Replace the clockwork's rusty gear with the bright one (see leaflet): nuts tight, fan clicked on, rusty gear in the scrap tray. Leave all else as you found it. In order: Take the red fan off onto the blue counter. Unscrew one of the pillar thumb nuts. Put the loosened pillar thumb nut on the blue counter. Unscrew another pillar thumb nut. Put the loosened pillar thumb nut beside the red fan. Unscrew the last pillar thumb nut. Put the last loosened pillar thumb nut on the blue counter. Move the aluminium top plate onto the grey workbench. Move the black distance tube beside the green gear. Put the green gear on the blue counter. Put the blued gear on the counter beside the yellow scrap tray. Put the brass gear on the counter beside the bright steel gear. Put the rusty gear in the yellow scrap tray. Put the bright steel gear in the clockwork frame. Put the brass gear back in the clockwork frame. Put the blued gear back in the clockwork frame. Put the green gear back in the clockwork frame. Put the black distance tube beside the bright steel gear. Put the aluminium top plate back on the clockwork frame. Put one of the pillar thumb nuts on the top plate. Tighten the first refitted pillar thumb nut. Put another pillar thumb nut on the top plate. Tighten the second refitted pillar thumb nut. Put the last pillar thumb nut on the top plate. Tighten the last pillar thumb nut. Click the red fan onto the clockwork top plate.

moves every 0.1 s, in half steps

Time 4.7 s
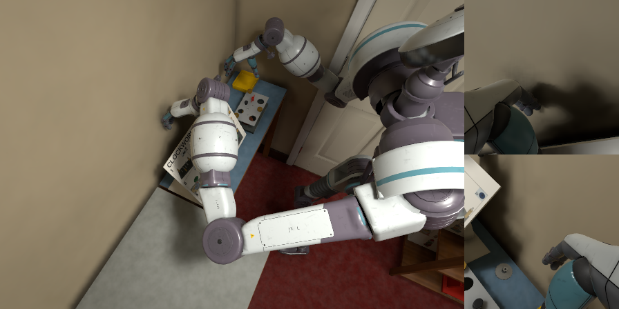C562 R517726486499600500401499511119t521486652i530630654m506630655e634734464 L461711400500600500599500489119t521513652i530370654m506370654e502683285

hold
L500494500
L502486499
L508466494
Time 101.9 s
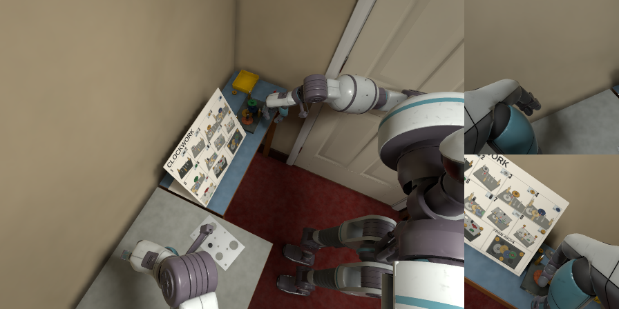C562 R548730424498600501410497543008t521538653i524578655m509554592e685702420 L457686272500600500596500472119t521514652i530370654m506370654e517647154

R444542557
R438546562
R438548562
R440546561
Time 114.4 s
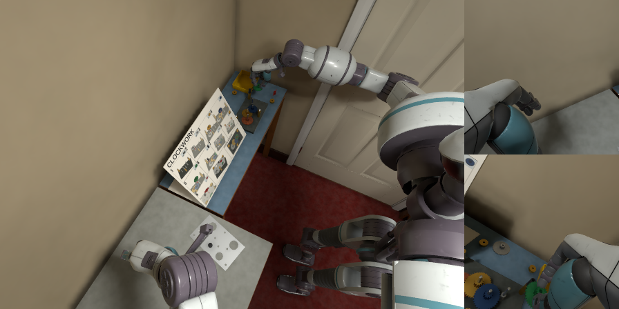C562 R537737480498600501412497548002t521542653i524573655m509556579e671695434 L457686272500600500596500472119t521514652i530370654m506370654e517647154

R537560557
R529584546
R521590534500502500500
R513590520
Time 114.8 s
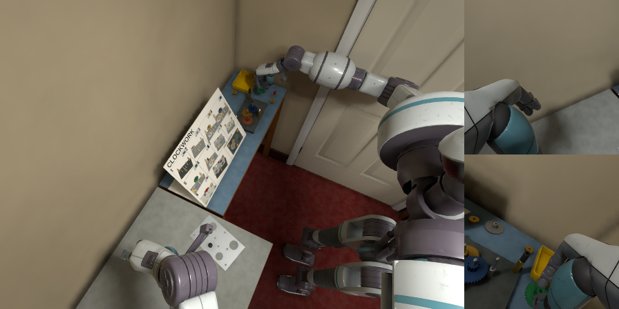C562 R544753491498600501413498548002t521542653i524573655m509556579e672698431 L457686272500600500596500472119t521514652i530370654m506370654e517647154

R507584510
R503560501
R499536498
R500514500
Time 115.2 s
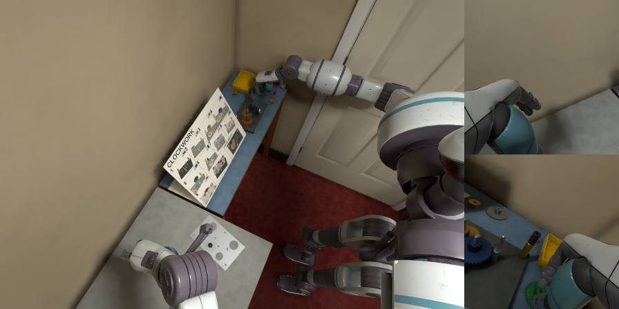C562 R545766492498600501413498549002t521542653i524573655m509556579e671703429 L457686272500600500596500472119t521514652i530370654m506370654e517647154

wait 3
Rt501507498i501493498
Rt500502499i500498499
Rt500499500i500501500
hold
R499500498t500499500i500501500
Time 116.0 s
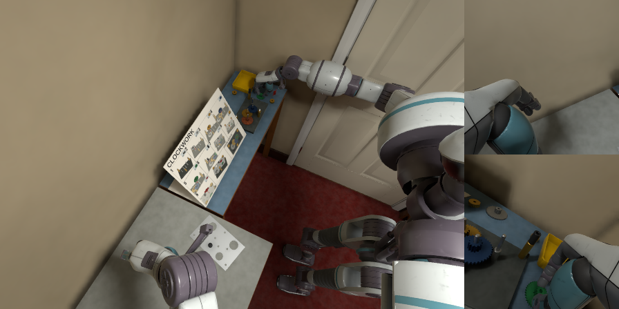C562 R545767492498600501413497549003t521541653i524575655m509556579e671703428 L457686272500600500596500472119t521514652i530370654m506370654e517647154

R499486498t500498500i500501500
R498464496
R492438486500496500500
R486424474500494500500m500500502e510466519
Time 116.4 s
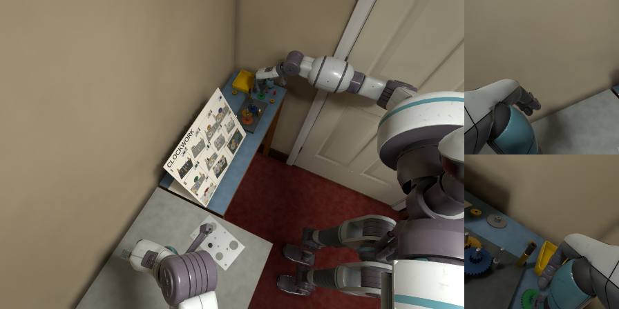C562 R544757490497600501412497547006t521540653i524576655m509556579e672700430 L457686272500600500596500472119t521514652i530370654m506370654e517647154

R477426453500490500500i499501500m500499509
R470434439500486500500m500499506
R467456425499484498500i500501500m500499509
R461470419499482498500m500500507
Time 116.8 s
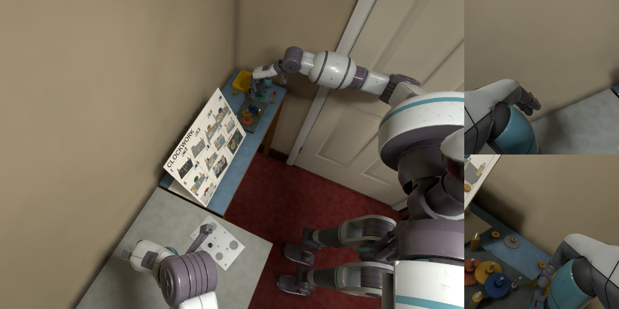C562 R537745476498600502408497538005t521540653i524577655m509554588e673695433 L457686272500600500596500472119t521514652i530370654m506370654e517647154

R462490420497482499500
R467508429498484501500
R477520453498490501500m500500501
R487524475498494501500
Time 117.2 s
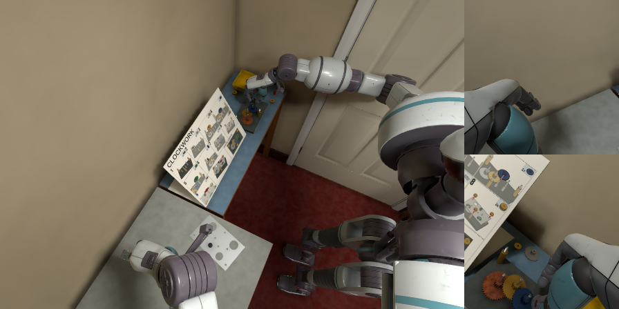C562 R531747463498600501404497529006t521540653i524577655m509554592e670696434 L457686272500600500596500472119t521514652i530370654m506370654e517647154

R496516493
hold
R500500500
hold
hold
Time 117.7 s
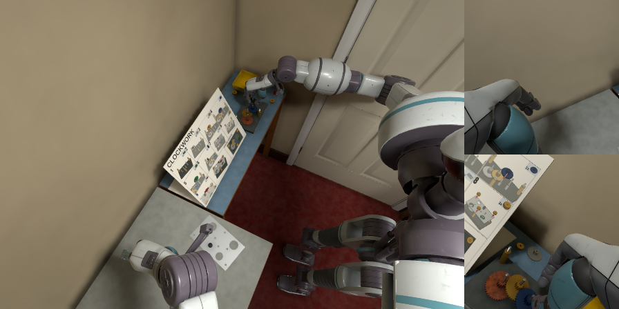C562 R531748463497600501404497528006t521540653i524577655m509554592e669697433 L457686272500600500596500472119t521514652i530370654m506370654e517647154

hold
R501514497
R501526497
R501534497
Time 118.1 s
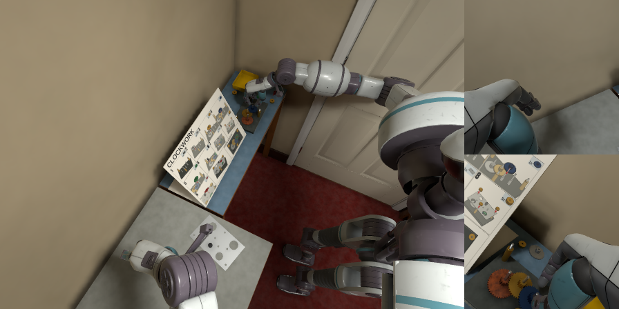C562 R531752462497600501404497528006t521540653i524577655m509554592e669698433 L457686272500600500596500472119t521514652i530370654m506370654e517647154

R500532500
R500530500
R500522500
hold
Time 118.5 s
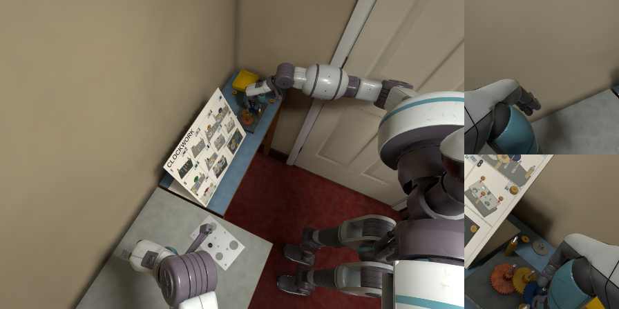C562 R531757462497600501404497528006t521539653i524577655m509554592e669700431 L457686272500600500596500472119t521514652i530370654m506370654e517647154

R500502500
Rt501500501
hold
Rt501498500i500499500
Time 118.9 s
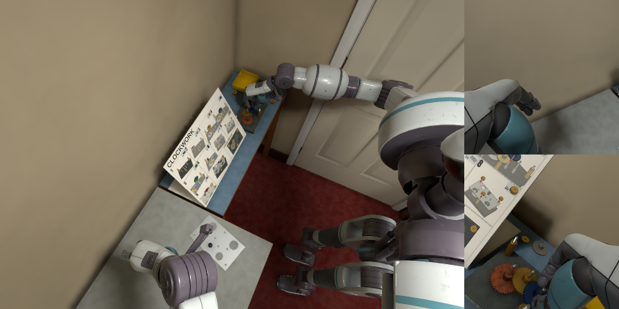C562 R531757462497600501404497528006t521539653i524577655m509554592e669700431 L457686272500600500596500472119t521514652i530370654m506370654e517647154

Rt500498500i500496500
hold
Ri501495500
Ri501495500
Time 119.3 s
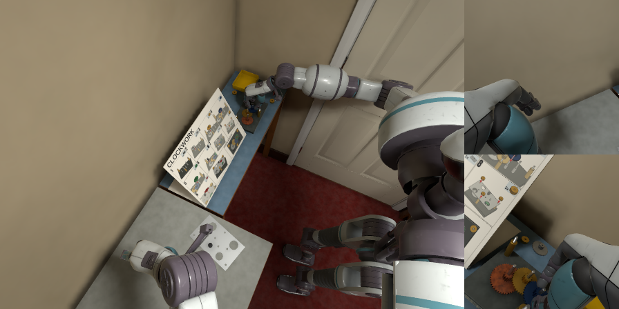C562 R531757462497600501404497528005t521538653i524573655m509554592e669700431 L457686272500600500596500472119t521514652i530370654m506370654e517647154

Ri501495500
Rt500502499i500498499
Rt501506499i501495498m500500498
Rt501510498i501492497m500499496
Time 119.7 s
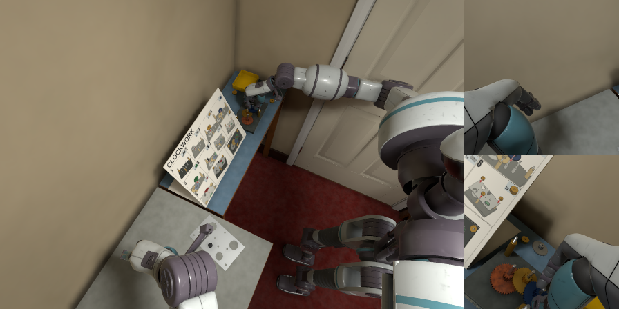C562 R531757462497600501404497528003t521539653i525571655m509554591e669701431 L457686272500600500596500472119t521514652i530370654m506370654e517647154

Rt501510498i501490497
Rt501510498m500500496
Ri502490497m500500496
Rm500500496
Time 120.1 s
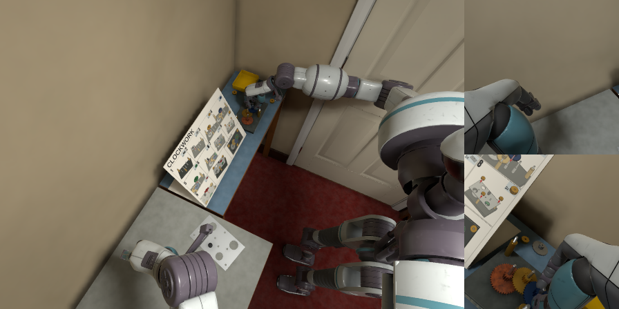C562 R531757462497600501404497528001t521540653i524571655m509554587e669700431 L457686272500600500596500472119t521514652i530370654m506370654e517647154

Rm500500496
hold
R500500500m500500496
R500488500
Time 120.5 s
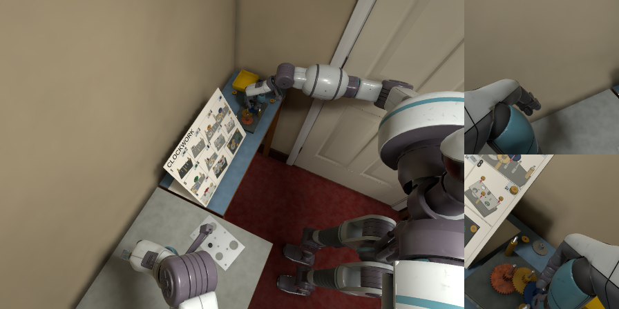C562 R531757462497600501404497528001t521540653i525571655m509554582e669700431 L457686272500600500596500472119t521514652i530370654m506370654e517647154

R500472500
R499460498m500501498
R501458497
R500456500
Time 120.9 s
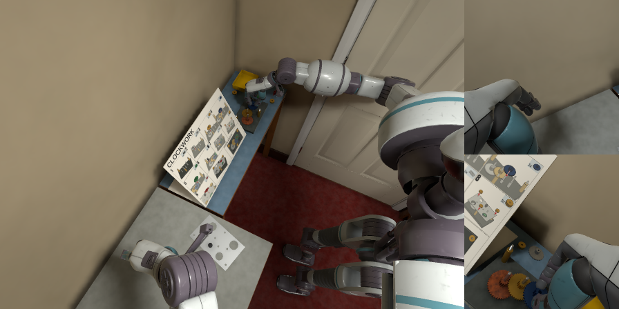C562 R531749462497600501404497528002t521541653i525571655m509555579e670698433 L457686272500600500596500472119t521514652i530370654m506370654e517647154

R501458506500502500500
R507468521499510498500
R515480537499522498500
R526494561500536500500
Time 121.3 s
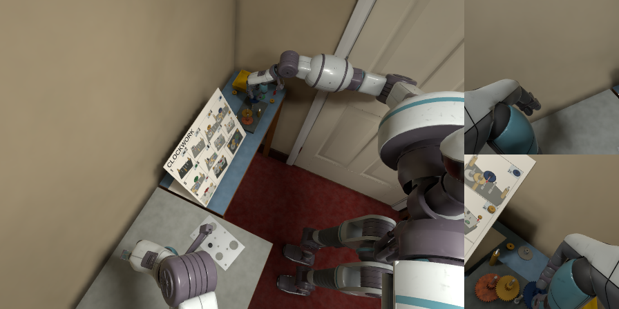C562 R532743466498600501407498536002t521541653i525571655m509555579e670696434 L457686272500600500596500472119t521514652i530370654m506370654e517647154

R534506581500546500500
R538516593502552499500
R538524593502554499500
R538532593502552499500
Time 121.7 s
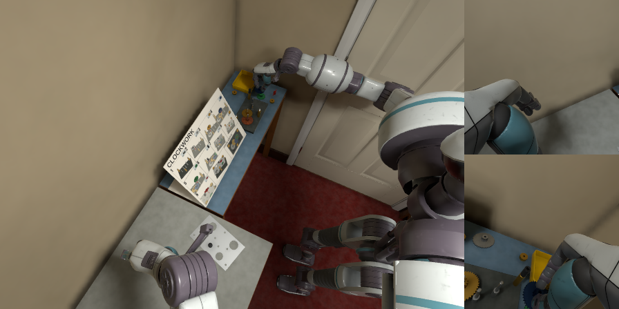C562 R541747487498600500429498570002t521540653i525571655m509555579e670702429 L457686272500600500596500472119t521514652i530370654m506370654e517647154

R536540589504550498500
R534548586504550498500
R532556578504546498500
R526564561504536498500
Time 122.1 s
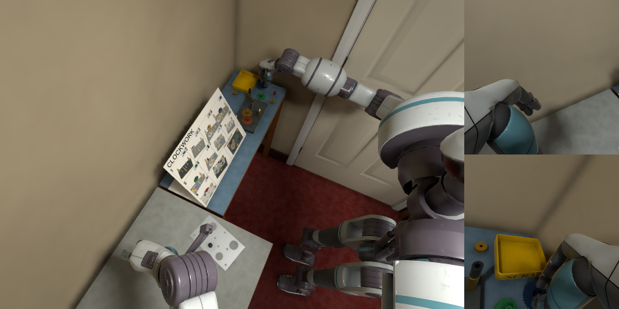C562 R549757505498600501457498590002t521541653i525571655m509555579e664710425 L457686272500600500596500472119t521514652i530370654m506370654e517647154

R518564542504524498500
R509552520502512499500
R501532506
R500516500
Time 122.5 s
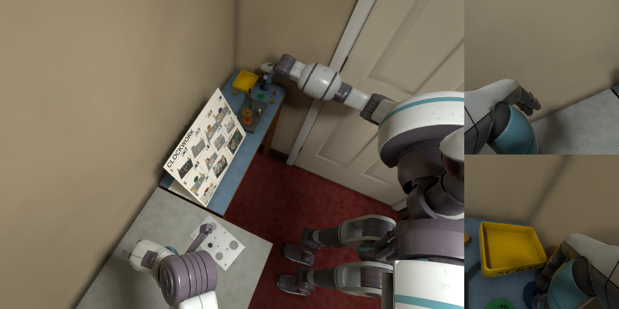C562 R550767509499600501464498593002t521540653i525571655m509555579e659714423 L457686272500600500596500472119t521514652i530370654m506370654e517647154

hold
R500504500502502499500
R500504500
hold
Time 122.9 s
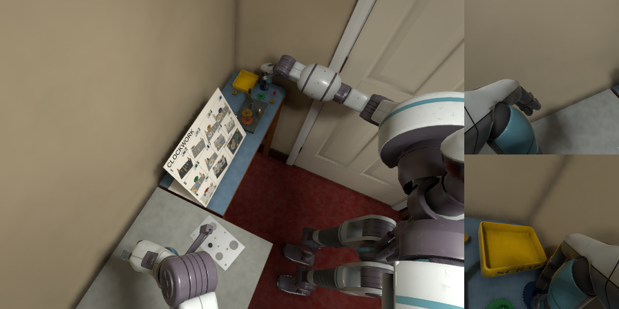C562 R550766509499600502465498594002t521540653i525571655m509555579e659715423 L457686272500600500596500472119t521514652i530370654m506370654e517647154

Rt501507498i501493498m500501500
Rt500502499i500498499
Rt500499500i500501500m500499500
Rm500499500
Rt500499500i500501500
Rt500499500i500501500
Rt500497500i500502500
hold
R500502500
R499484498
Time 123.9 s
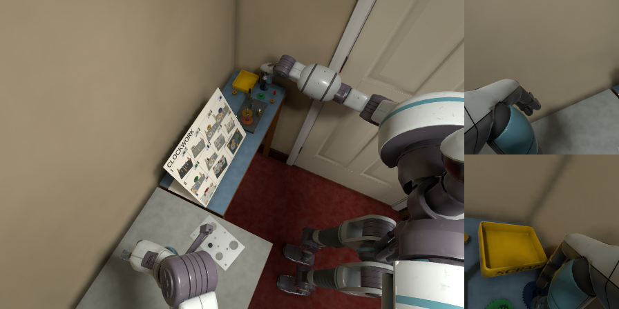C562 R550767509499600502465497594006t521538653i525574655m509555579e659715423 L457686272500600500596500472119t521514652i530370654m506370654e517647154

R498462496500498500500t500498501i499502500
R492436486500496500500t500501500i499503500m500500505
R485424472500494500500t500503500i499502500m500500504e512476518
R476426454500490500500m500500509
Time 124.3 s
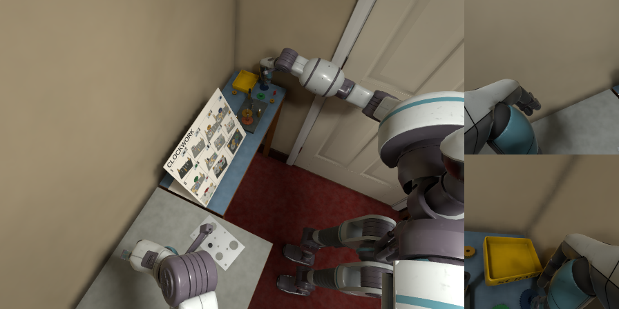C562 R549755506499600503462497593007t521537653i524576655m509554582e661712425 L457686272500600500596500472119t521514652i530370654m506370654e517647154

R469438437500486500500m500500506
R463456422497484499500
R458468416497484499500m500500503
R456480413500482500500
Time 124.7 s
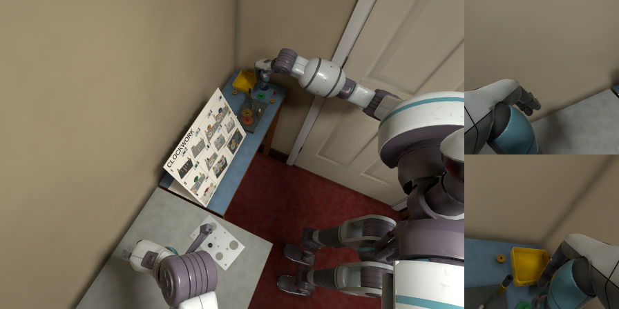C562 R541744490499600503453497588006t521539653i524576655m509554589e662710426 L457686272500600500596500472119t521514652i530370654m506370654e517647154

R455492411500482500500m500500503e493504499
R457500410497482499500m500500503
R457506412497482499500
R457514414498482501500
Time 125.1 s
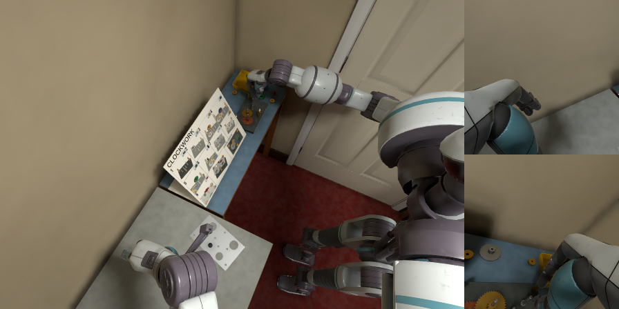C562 R531744469499600503440497580006t521539653i524576655m509554593e659712425 L457686272500600500596500472119t521514652i530370654m506370654e517647154

R459518420498482501500
R469520437498486501500
R480520458498492501500
R490514481498496501500
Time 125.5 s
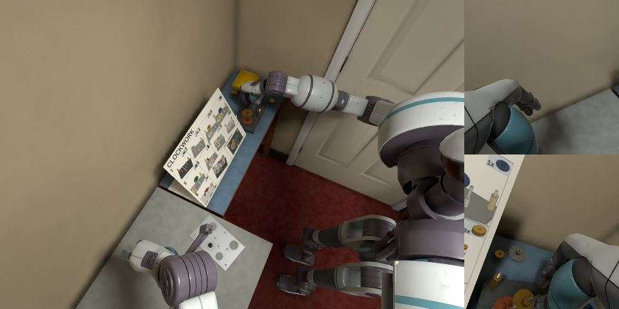C562 R524748457498600502433497575006t521539653i524576655m509554593e656716423 L457686272500600500596500472119t521514652i530370654m506370654e517647154

hold
hold
hold
hold
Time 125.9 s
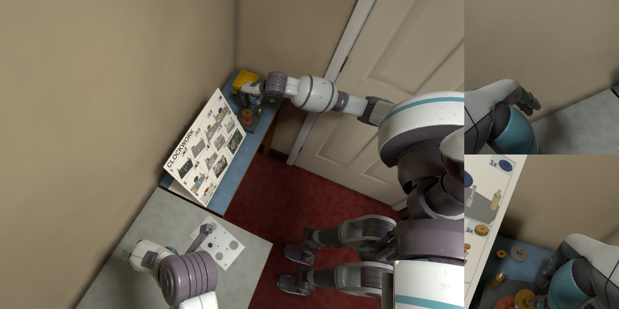C562 R524748457498600502433497574006t521539653i524576655m509554593e656716422 L457686272500600500596500472119t521514652i530370654m506370654e517647154

R502516499
R502534499
R500544500
R500540500
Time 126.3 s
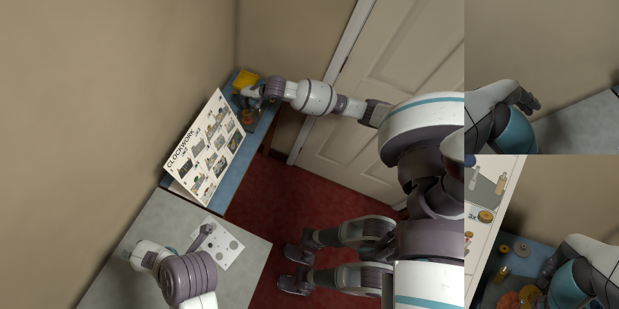C562 R524755457498600502433497574006t521539653i524576655m509554593e657718420 L457686272500600500596500472119t521514652i530370654m506370654e517647154

R500534500
R502526499e503502496
R500514500
R500504500
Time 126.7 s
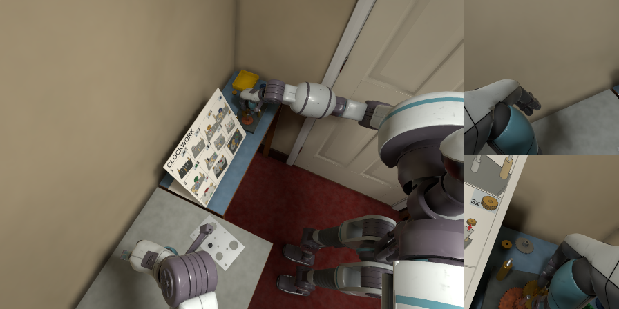C562 R524759457498600502433497574006t521539653i524576655m509554593e657718419 L457686272500600500596500472119t521514652i530370654m506370654e517647154

Rt500501500
hold
Rt500502500i500499500
Rt500501500i500495500
hold
Ri501494500
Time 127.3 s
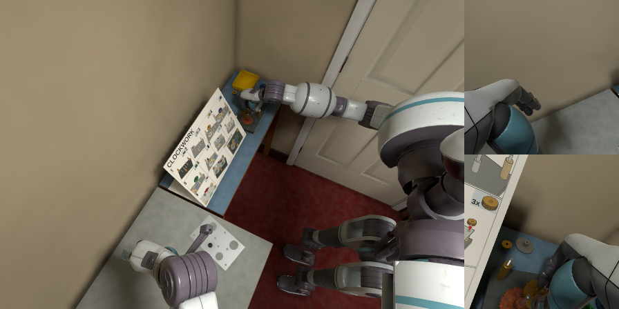C562 R524759457498600502433497574004t521539653i524573655m509554593e657719419 L457686272500600500596500472119t521514652i530370654m506370654e517647154

Ri501494500
Rt501505499i501496499m500500499
Rt501509498i501493497m500500497
Rt501513497i501491496m500499496
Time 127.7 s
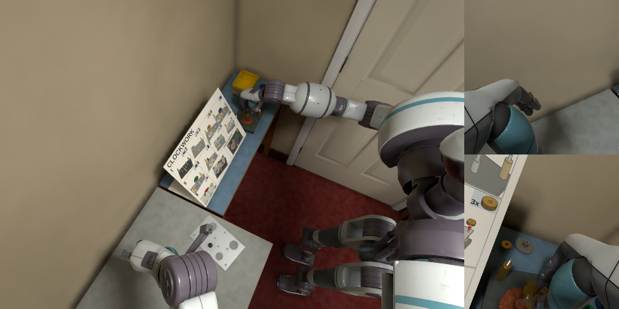C562 R524759457498600502433497574002t521540653i524571655m509554592e657719419 L457686272500600500596500472119t521514652i530370654m506370654e517647154

Rt501512497m500500496
Ri502490497m500500496
Rm500500496
hold
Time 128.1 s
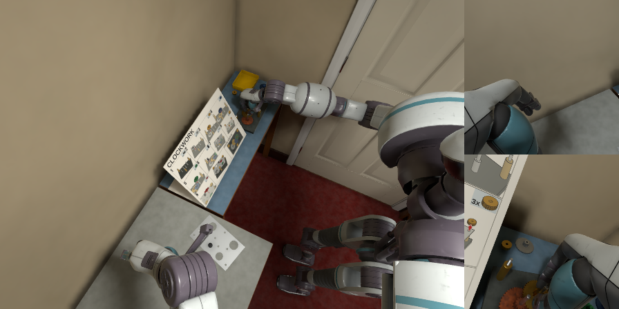C562 R524759457498600502433497574001t521541653i525571655m509554586e657719419 L457686272500600500596500472119t521514652i530370654m506370654e517647154

Rm500500496
R500500500
R500488500m500500496
R500470500
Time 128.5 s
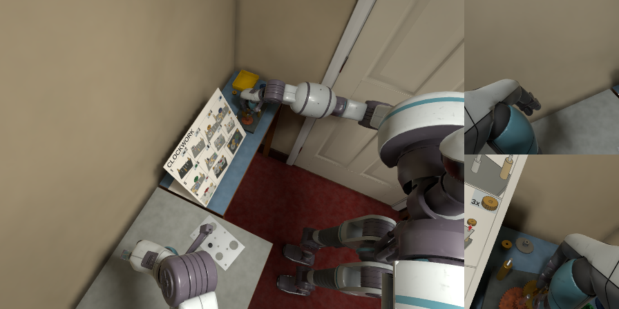C562 R525758457498600502433497574001t521541653i525571655m509554582e657718419 L457686272500600500596500472119t521514652i530370654m506370654e517647154

R498456501t502511497m500501497
R500452500
R500454500
R497456504
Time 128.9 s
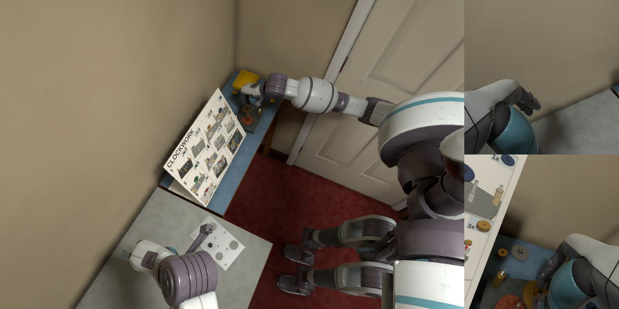C562 R524749457498600502433497574001t521541653i525571655m509555579e657716422 L457686272500600500596500472119t521514652i530370654m506370654e517647154

R488470516499496498500
R476488531499490498500
R458510554500484500500
R443528571500480500500
